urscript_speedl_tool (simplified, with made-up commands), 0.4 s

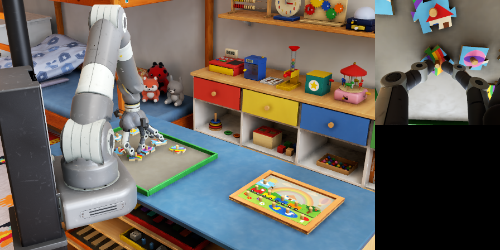R -223 804 1644, 0 100 0, 66 0 75, 12, tips 0 -18 176, 30 125 157, 0 17 178, -30 125 157. Base. Camera 845, -1 39 92, 100 2 0

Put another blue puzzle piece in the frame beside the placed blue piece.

speedl(in_tool([0.001, 0.001, 0.006, 0.00, 0.00, 0.00]), a=5)
rq_move(255)
set_thumb([0.000, 0.016, -0.006])
set_index([0.000, -0.008, 0.006])
set_middle([0.000, -0.025, -0.010])
set_ring([0.000, -0.011, 0.010])
set_base([0.000, 0.000, 0.000])
